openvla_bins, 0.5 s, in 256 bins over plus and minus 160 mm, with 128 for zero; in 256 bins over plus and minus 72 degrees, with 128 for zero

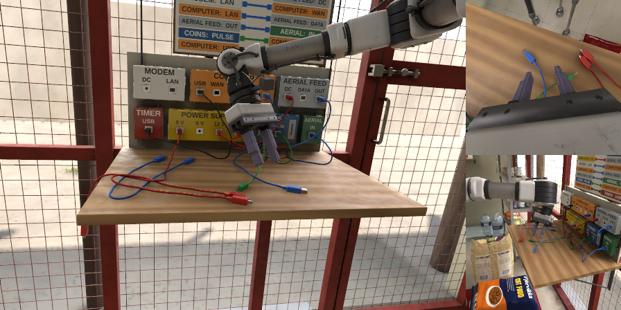R 72 7 635, 32 93 -16, -72 12 -69, 44. Base. Camera 231, 7 -96 -26

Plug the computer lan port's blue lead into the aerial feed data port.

129 129 127 119 102 107 102 128 128 128
